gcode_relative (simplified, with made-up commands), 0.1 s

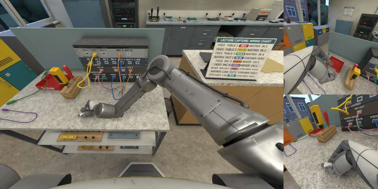R 451 378 875, -20 73 -65, 97 25 -1, 5, tips 15 32 135, 18 58 135, 7 49 68, -11 46 60. L 437 676 1240, 45 -45 -77, -70 -71 1, 15, tips 15 -29 134, 17 -73 135, 7 -47 80, -11 -43 71. Base. Head 0 48. Camera 131 4 1409, 67 0 -74, 0 -100 0

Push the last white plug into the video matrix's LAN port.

T1 G91 G1 X-6.6 Y-11.8 Z5.7 A0.0 B0.0 C0.0 S0.0
T1 M100 (thumb) 1.0 6.0 -4.0
T1 M100 (index) 1.0 -5.0 -4.0
T2 G91 G1 X0.7 Y0.5 Z-0.6 A0.0 B0.0 C0.0 S15.4
